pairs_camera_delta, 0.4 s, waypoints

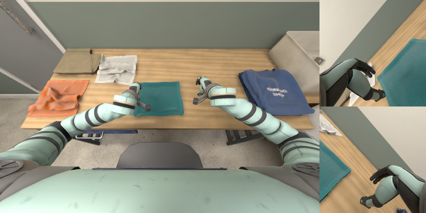R 202 -93 554, 0 18 98, 0 -98 18, 46, tips 13 10 104, 18 68 105, 3 69 106. L -108 -68 553, 0 18 98, -1 98 -18, 46, tips 12 -10 105, 18 -69 105, 3 -69 106. Base. Head 0 57. Camera 1383, 0 -46 -89

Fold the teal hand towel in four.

R: position x=+0 y=-1 z=+0 rotation rx=-0.1 ry=+0.0 rz=+0.0 thumb thumb_x=+0 thumb_y=+0 thumb_z=+0 index index_x=+0 index_y=+0 index_z=+0 middle middle_x=+0 middle_y=+0 middle_z=+0 | L: position x=+0 y=-1 z=+0 rotation rx=-0.1 ry=+0.0 rz=+0.0 grip=+1 thumb thumb_x=+0 thumb_y=+0 thumb_z=+0 index index_x=+0 index_y=+1 index_z=+0 middle middle_x=+0 middle_y=+0 middle_z=+0 | base forward=+0 left=+0 turn_left=+0.0 | head pan=-0.2 tilt=-0.1
